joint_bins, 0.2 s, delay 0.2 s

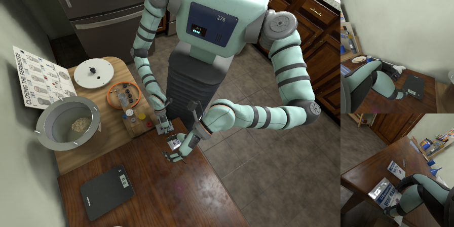R joints 19 21 -50 90 37 -56 22, 381 -27 16, 0 0 -100, 69 72 0, 52, tips 13 6 105, 18 70 105, 3 71 105. L joints 62 50 -55 105 57 -61 120, 561 60 362, 18 -69 -70, -97 -25 0, 32, tips 13 -17 105, 18 -61 105, 3 -62 105. Torso joints 355. Base. Camera 686 90 868, -42 -13 -90, -44 90 7

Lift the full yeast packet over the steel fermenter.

128 131 121 133 134 128 120 117 128 128 128 128 128 128 128 128 128 128 128 128 128 128 128 128 100 128 128 128 128 128 128 128 128 128 128 128 128 128
